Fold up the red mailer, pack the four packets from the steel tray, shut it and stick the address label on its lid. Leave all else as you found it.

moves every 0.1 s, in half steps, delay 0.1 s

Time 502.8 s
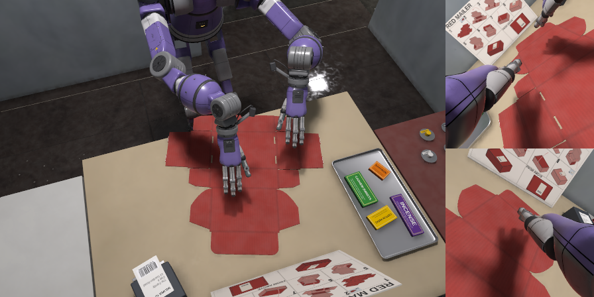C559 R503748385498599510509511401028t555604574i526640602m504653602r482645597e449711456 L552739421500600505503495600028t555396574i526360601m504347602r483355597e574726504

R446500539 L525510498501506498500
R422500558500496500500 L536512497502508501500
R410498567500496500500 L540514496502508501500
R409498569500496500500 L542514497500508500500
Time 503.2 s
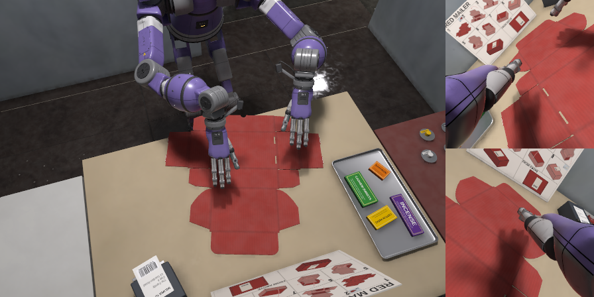C559 R493748392499600509510509401028t555604574i526640601m504653602r482645597e432719455 L557741421501600506507494600028t555396574i526360601m505347602r483355597e576726505

R409498569 L542516497500508500500
R412498568500498500500e395514530 L542514497502508501500
R409498569500496500500 L543516495502508501500
R410502567 L541520494500508500500
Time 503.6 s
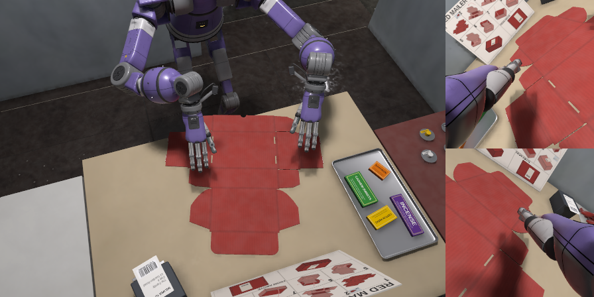C559 R474747406499600507512507401028t555604574i526640601m504653602r482645597e409725460 L566744420501600507513493599028t555396574i526360601m504347602r483355597e577726507

R414520560502496501500 L540538490501508498500i501497496
R424544546 L537556485501506498500
R450574516502498501500 L520580478500504500500
R477586492 L509590475500502500500
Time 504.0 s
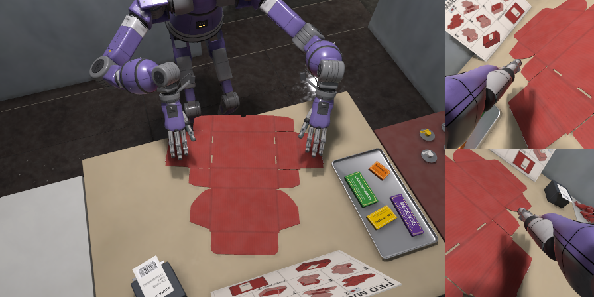C559 R457751418499600507515507401028t555604574i526640601m504653602r482645597e389727470 L574751418502600507518493598028t555396574i526360601m504347602r483355597e577726507

R495560486 L500564484
R500522494
L500500500
hold
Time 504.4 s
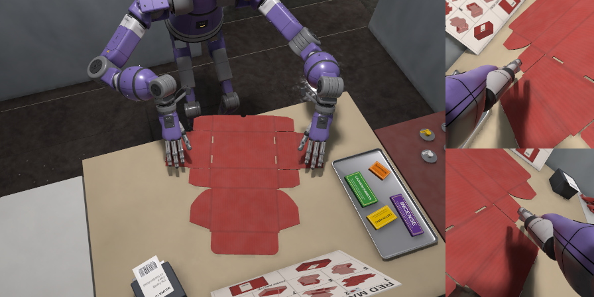C559 R454763417499600507515508401028t555604574i526640601m504653602r482645597e387731474 L575763415501600507519492598028t555396574i527360601m504347602r483355597e574730506

hold
hold
R500502500 L500502500
R501514498 L500514500
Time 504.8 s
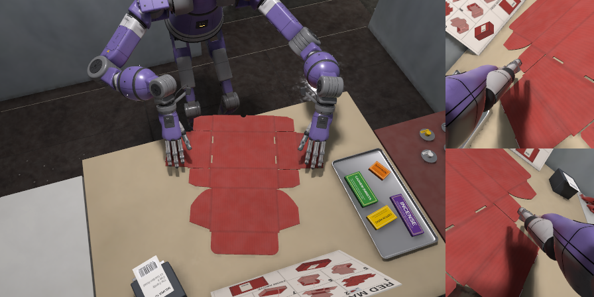C559 R454763417498600507515507401028t555604574i526640601m504653602r482645597e387731474 L575763415502600507519493598028t555396574i527360601m504347602r483355597e574730506

R501528498i501503496 L499530498
R501538498 L499538498
R501538498 L501538498
R501538498 L502538499
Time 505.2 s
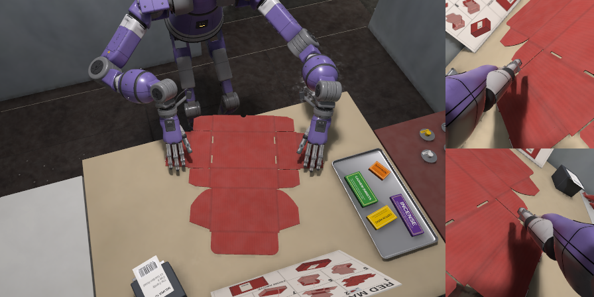C559 R454769417498600507515508401028t555604574i526640601m504653602r482645597e387733475 L575769414502600507519493598028t555396574i527360601m504347602r483355597e574732506

R502534501e497506505 L501536498
R500522500 L501522498
Ri500503497
Ri500503497
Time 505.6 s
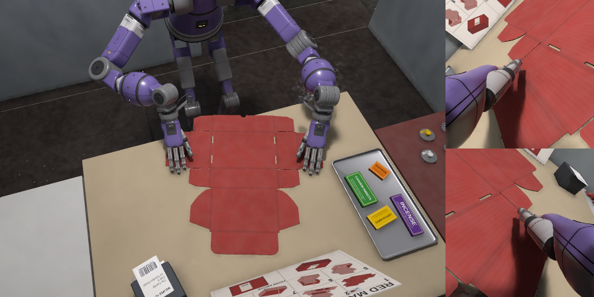C559 R454774417499600506515506401029t555604574i527641601m504655600r482645597e386735476 L575774414501600506519494598029t555396574i527359600m505345600r483355597e573734506

Ri500503496 Li500497496
R499506502i500503496m501498503 L499506502m500502503
R499504510i500501498m501497503 L499506510i500497495
R499504518i500499500m501497503 L500506523i500497495m499503504e518502519
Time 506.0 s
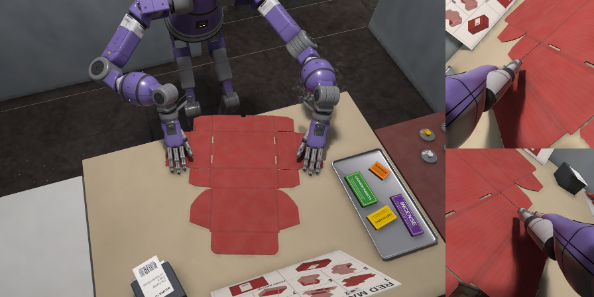C559 R454774417499600506515506401031t555604574i527644596m504656600r482645597e386735476 L575774414501600505519495598030t555396574i526358599m504345600r483355597e573734507

R499504520502496499500i500499501m501496504 L498506537504498499500i501497495
R495504517502492499500m500496505 L493504548504494499500i501497495m500505505
R493502512504490501500i500499501 L487504557504490501500i501497495m501505506
R492502508504488501500i500499501m500495505 L484504560504488501500i501497494m501505506
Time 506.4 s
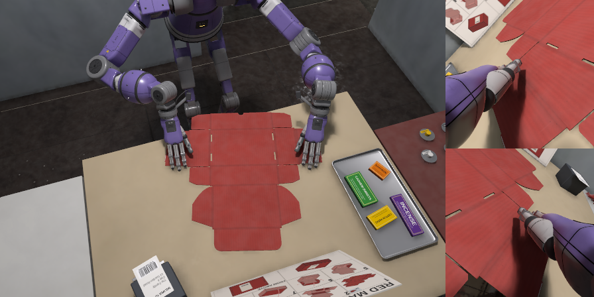C559 R453774420499600505519506402031t555604574i527644596m504655599r482645597e384735478 L574774421502600505516494598031t555396574i526356597m503344599r483355597e577737513

R492502506504486501500m501494506 L485504562504486501500i501497493m501505506
R492504508502486501500i500499501m501494506 L485504562506486502500i501496493m501504505
R490504508504486501500i500500501 L485504564506486500500i500499498
R490504506504486501500i500500501m501496505 L483504564504488499500i500502504m501505505
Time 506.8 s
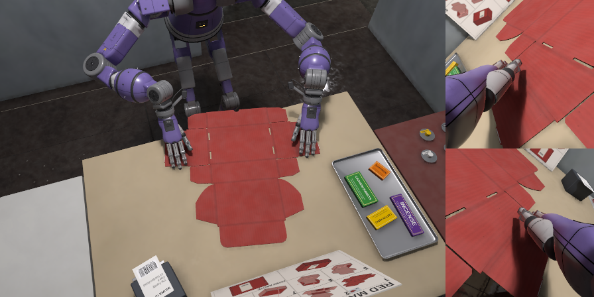C559 R452774421498600505527505404030t555604574i527643597m504654600r482645597e381733480 L571774433501600505507495600032t555396574i527353591m504344600r483354597e583741525

R492504506504486501500 L483504564504488501500i500503505m501505505
R492504508504486501500i500499501m502496506 L483504564504486501500i500503505
R492504508504486501500i500498502m502494507 L485504562504486501500m500507506
R490504508504486501500 L485504562506486502500m500507507
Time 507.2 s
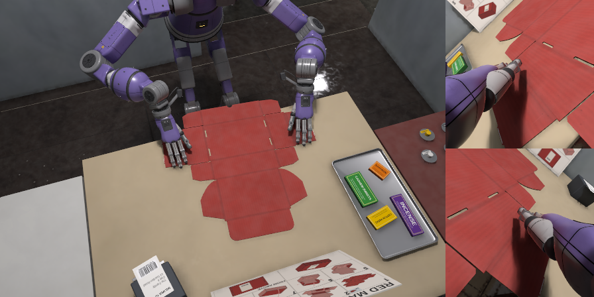C559 R450774422498600505536506407031t555604574i526644597m503655600r482645597e378731481 L567774446501600505497495600031t555396574i527355596m505345600r483355597e586742536

R492504508504486501500i500499500m502495505 L485504562506486502500i500500499
R492502506504486501500i500501498m502495506 L485502558504488501500i500499499m500504505
R496488499m502494506 L491488533504492501500
R501472490502496501500i500501499 L501472504502496501500i500501501m499505506
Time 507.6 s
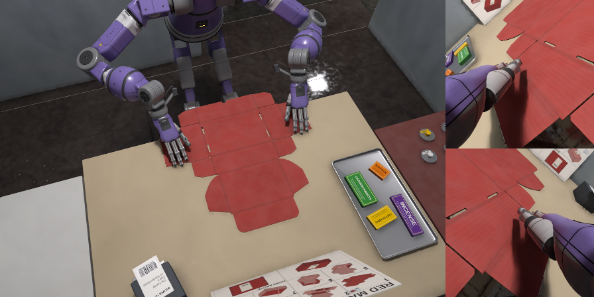C559 R448773423497600505545506411030t555604574i527643597m504654602r482645597e376730483 L564774458500600505489495599030t555396574i527355595m505347602r483355597e589741546

R507462483 L504462486i499500500m499504505
R507460483499500498500i500500501m500503497 L504462485500500500500i499500500m500498498
R503474490m499505495 L503474488i500501500m500496496
Li500501501
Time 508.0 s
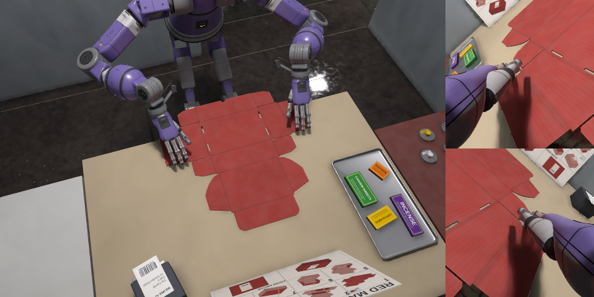C559 R449766420498600505545505411029t555604574i527644596m506650605r482645597e377728481 L565766455499600505488495599029t555396574i526355596m504350605r483355597e590740544

L500498500m500498498
Lm500499499
Ri500500499
hold
R497502489498492499500i500500499 L489502510498508499500
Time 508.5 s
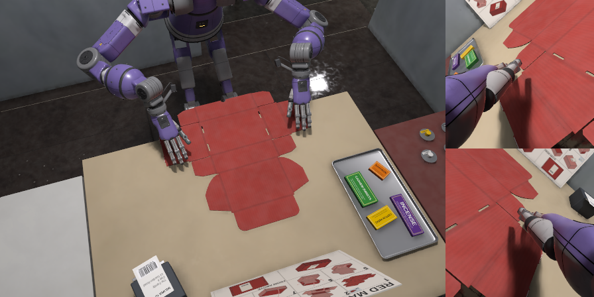C559 R449766420498600505545505411030t555604574i527643597m505653603r482645597e377728481 L565766455499600506488494599030t555396574i527356597m504347602r483355597e590739543

R490508468497478497500 L468506529496522501500
R483512454496466493500 L449508542493534502500
R481514447494462490500 L442508547493540504500
R481514447492464492500i500500501 L442508547493540504500
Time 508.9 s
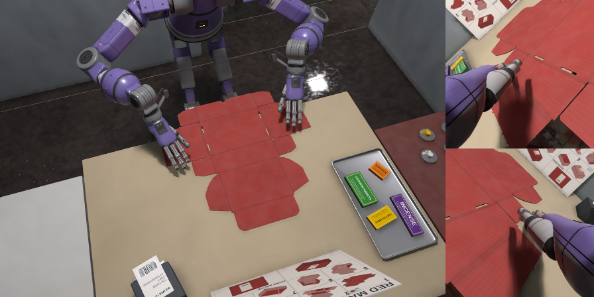C559 R447768413501600503560502420030t555604574i527643596m505653603r482645597e377728481 L557767461499600502505498600030t555396574i527356597m504346602r483355597e591739548

R481514447492464492500 L444508545493538504500
R481514447494464492500 L444508547493538504500e512480539
R481514447494464492500 L446508546493538504500
R483516448493462494500 L446510546493538504500
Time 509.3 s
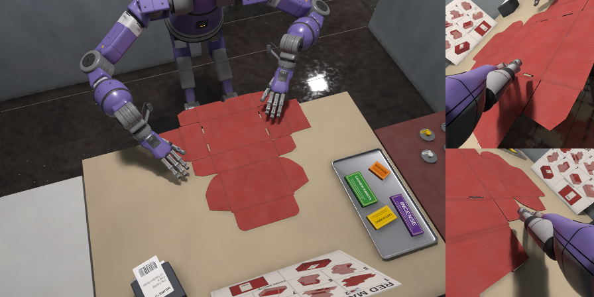C559 R443770402507600499578494438030t555604574i527644597m505653603r482645597e380729478 L546768470497600497532504595030t555396574i527356597m504346602r483355597e593736556

R481514447491462494500 L444510545493538504500
R481516447492464492500 L444510545493538504500
R481516447492464492500 L444508545493538504500
R486514453493468494500 L452514541495534503500
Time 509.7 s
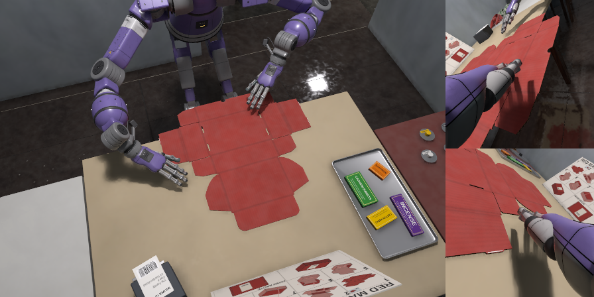C559 R440774391514599497591486462030t555604574i527643597m505653602r482645597e390731471 L534770479493599492557510582030t555396574i527356597m504346602r483355597e594733562

R491514463495474497500 L462526533495528503500
R498514477496484499500 L476538520497518503500
R503512488498492501500 L489540510
R505510495499498502500 L495542503
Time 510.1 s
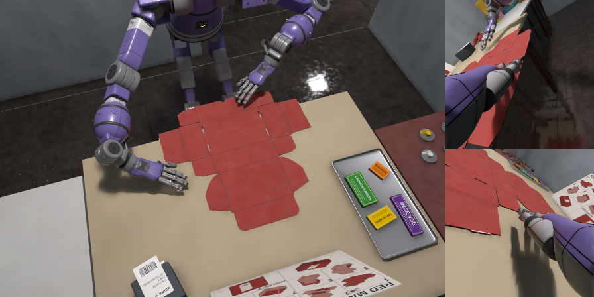C559 R439776384518598496596482478030t555604574i527643597m505653602r482645597e407725461 L527776485490599490570514570030t555396574i527356597m504346602r483355597e594733565

R509508498 L500542500
R524508496 L500534500
R553504494500502500500 L500518500m500501501r499500500
R579502492500504500500 Lm500501501
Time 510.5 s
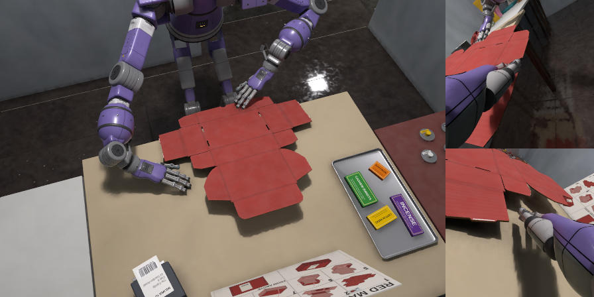C559 R443778384517598496596482478030t555604574i527643597m505653603r482645597e411724459 L526783486490599490570514570030t555396574i527356597m504346601r482354596e592736566

R587500492
R587500490500504500500
R586500490500504500500
R583502493498508499500 Lr500502502
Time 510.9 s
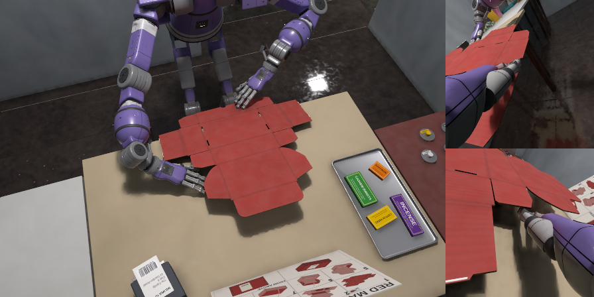C559 R461778382517598496595483475030t555604574i527643597m505653602r482645597e418726458 L526783485490599490570514570030t555396574i527356597m505346601r482353595e592737566

R580502496499510498500e519512505 Lm500501501
R573504499499514496500t499501500e509516505 Lr500503502
R571504498497516495500t501500500e507518506 Lr499503503
R556506500497514495500t500501500 L494486492502496499500
